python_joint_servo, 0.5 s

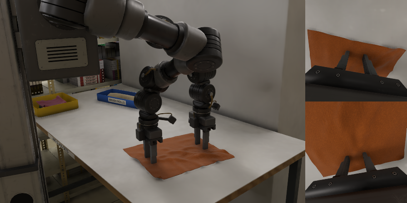R joints 71 -7 -124 102 -62 -25 10, 305 -12 13, 0 0 -100, 13 -99 0, 40. L joints 76 -8 -126 59 -54 4 -9, 522 17 13, 0 0 -100, 14 -99 0, 40. Torso joints 858. Base. Camera 22 -938 514, 29 91 -29, 95 -32 -4
right.servo_j([1.235, -0.115, -2.172, 1.777, -1.083, -0.440, 0.181])
right.gripper.move(0.040)
left.servo_j([1.318, -0.138, -2.192, 1.031, -0.943, 0.067, -0.159])
left.gripper.move(0.040)
torso.move(0.858)
base.move(0.000, 0.000, 0.000)

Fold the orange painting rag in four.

right.servo_j([1.232, -0.115, -2.173, 1.772, -1.080, -0.440, 0.175])
right.gripper.move(0.034)
left.servo_j([1.313, -0.141, -2.194, 1.023, -0.941, 0.067, -0.164])
left.gripper.move(0.034)
